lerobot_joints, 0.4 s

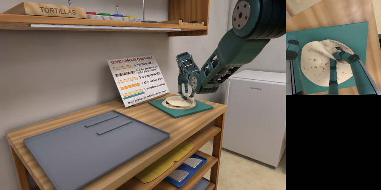R joints 45 44 68 -18 -75 -167, 453 -445 50, -13 -7 -99, -47 88 0, 66, tips 0 -103 144, 8 5 151, -9 5 152. Torso joints 657. Base. Camera 13 546 384, 59 -76 -28, -79 -61 -3
{"j1.pos": 44.7, "j2.pos": 44.5, "j3.pos": 67.6, "j4.pos": -18.2, "j5.pos": -75.1, "j6.pos": -167.0, "grip.pos": 44, "thumb_x.pos": 0.0, "thumb_y.pos": -103.1, "thumb_z.pos": 143.5, "index_x.pos": 8.4, "index_y.pos": 4.8, "index_z.pos": 151.0, "middle_x.pos": -9.2, "middle_y.pos": 5.3, "middle_z.pos": 151.9, "t1.pos": 656.7, "forward.pos": 0.0, "left.pos": 0.0, "turn_left.pos": 0.0}

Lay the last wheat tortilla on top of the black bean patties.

{"j1.pos": 48.4, "j2.pos": 42.8, "j3.pos": 70.4, "j4.pos": -9.1, "j5.pos": -74.1, "j6.pos": -167.0, "grip.pos": 34, "thumb_x.pos": 0.0, "thumb_y.pos": -103.0, "thumb_z.pos": 143.6, "index_x.pos": 0.9, "index_y.pos": 0.7, "index_z.pos": 146.8, "middle_x.pos": -0.6, "middle_y.pos": 0.1, "middle_z.pos": 147.0, "t1.pos": 656.7, "forward.pos": 0.1, "left.pos": 0.0, "turn_left.pos": 0.0}
